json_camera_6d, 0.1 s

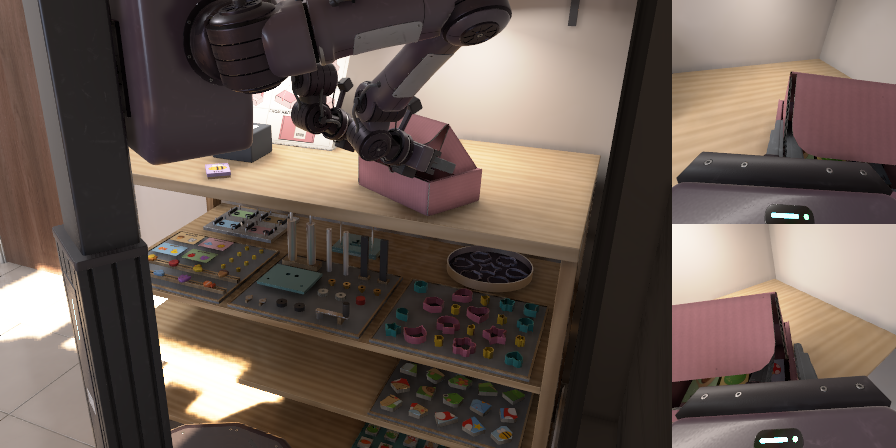R 216 -121 1284, 75 17 64, 56 36 -75, 28. L 102 -190 1441, 73 16 66, 60 30 -74, 2. Base. Camera 506, 0 -92 -40
{"right": {"position": [0.216, -0.121, 1.284], "rotation": [0.356, -0.919, -0.170, 0.559, 0.355, -0.749], "gripper": 0.028}, "left": {"position": [0.102, -0.190, 1.441], "rotation": [0.319, -0.939, -0.126, 0.600, 0.304, -0.740], "gripper": 0.002}, "base": [0.000, 0.000, 0.000]}

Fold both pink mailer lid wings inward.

{"right": {"position": [0.194, -0.115, 1.267], "rotation": [0.395, -0.909, -0.137, 0.558, 0.355, -0.750], "gripper": 0.028}, "left": {"position": [0.102, -0.190, 1.441], "rotation": [0.316, -0.940, -0.129, 0.602, 0.304, -0.738], "gripper": 0.001}, "base": [0.000, 0.000, 0.000]}
